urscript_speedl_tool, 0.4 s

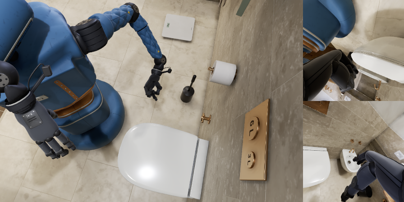R -275 578 129, 0 100 0, 50 0 -86, 96, tips 17 -13 122, 29 106 123, 6 107 125, -18 107 121. L 16 1041 428, 21 3 -98, 76 -63 15, 0, tips 23 -44 81, 24 -47 124, 6 -44 75, -13 -40 67. Camera 1168, -1 93 37, 100 1 0

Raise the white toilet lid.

speedl(in_tool([0.000, 0.000, 0.000, 0.00, 0.00, 0.00]), a=5) # right
rq_move(0) # right
set_thumb([0.000, 0.000, 0.000]) # right
set_index([0.000, 0.000, 0.000]) # right
set_middle([0.000, 0.000, 0.000]) # right
set_ring([0.000, 0.000, 0.000]) # right
speedl(in_tool([0.022, -0.166, 0.059, 0.59, -0.13, 0.89]), a=5) # left
rq_move(255) # left
set_thumb([0.000, 0.000, 0.000]) # left
set_index([0.000, 0.000, 0.000]) # left
set_middle([0.000, 0.000, 0.000]) # left
set_ring([0.000, 0.000, 0.000]) # left
